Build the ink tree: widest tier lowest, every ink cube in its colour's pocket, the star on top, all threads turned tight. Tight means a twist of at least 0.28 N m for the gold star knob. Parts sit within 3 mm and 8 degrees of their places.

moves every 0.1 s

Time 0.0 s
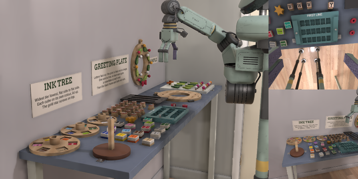C511 R541545643500600500550500587120e617527665

hold
B500500505
B500500517
B500500533
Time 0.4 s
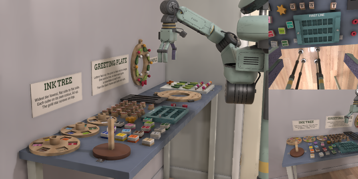C511 R539545639500600500547500588120e616527664

B500500549
B500500559
B500500567
B500500569
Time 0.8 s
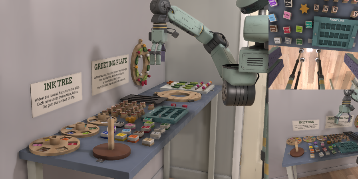C511 R526545617500600500531500595120e599527656

B500500565
B500500557
B500500545
B500500530
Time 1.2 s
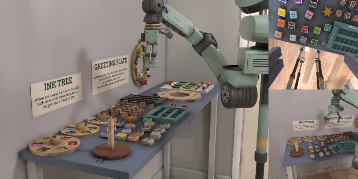C511 R518545596500600500516500599120e583527645

B500500514
hold
hold
R490505494500500500460 B500500501
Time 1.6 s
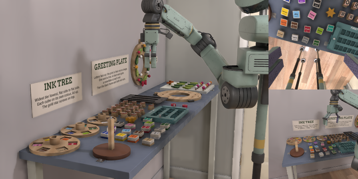C511 R518545595500600500515500599120e581527643

R478510488500501500460
R466516481500502500460
R458520477500502500460
R454522475500502500460
